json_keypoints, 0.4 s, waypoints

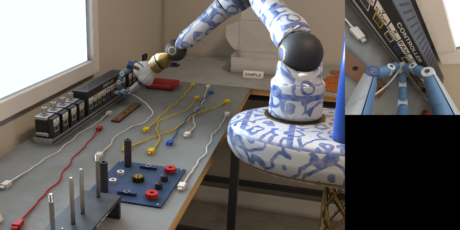R 672 -293 60, 79 -1 -61, 28 -89 37, 10, tips 0 -16 146, 7 4 143, -13 8 146. Base. Camera 23 1336 527, 26 -92 -31, -96 -28 2
{"arm": {"points": [577.7, -291.6, 133.6, 668.2, -279.5, 54.2, 676.6, -306.4, 65.4], "thumb": [0.0, -15.8, 145.8], "index": [7.0, 3.7, 143.1], "middle": [-13.4, 8.4, 146.5]}, "base": [0.0, 0.0, 0.000]}

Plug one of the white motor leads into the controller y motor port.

{"arm": {"points": [585.3, -291.1, 134.0, 677.2, -284.3, 56.6, 682.7, -302.0, 64.1], "thumb": [1.0, -10.8, 143.8], "index": [7.4, 3.8, 143.3], "middle": [-8.5, 2.3, 143.5]}}
